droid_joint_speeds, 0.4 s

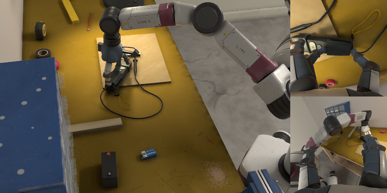R joints 167 58 72 122 -10 -32 59, 455 -30 362, 10 97 -23, 97 -15 -18, 126, tips 0 -75 145, 23 74 147, 0 74 147, -23 74 147. L joints 143 -9 -39 55 39 -77 -102, 745 321 58, 2 -1 -100, -24 97 -1, 66, tips 0 43 145, 23 -89 139, 0 -41 147, -23 -88 139. Torso joints 98. Camera 16 1252 982, 40 -64 -66, -84 -54 1

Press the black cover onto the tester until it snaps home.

[0.00, 0.00, 0.00, 0.00, 0.00, 0.00, 0.00, 0.00, 0.000, 0.000, 0.000, 0.000, 0.000, 0.000, 0.000, 0.000, 0.000, 0.000, 0.000, 0.000, 0.00, 0.00, 0.00, 0.00, 0.00, 0.00, 0.00, 0.43, 0.000, 0.003, 0.000, 0.000, -0.023, -0.015, 0.000, -0.003, 0.000, 0.000, -0.021, -0.014, 0.000]
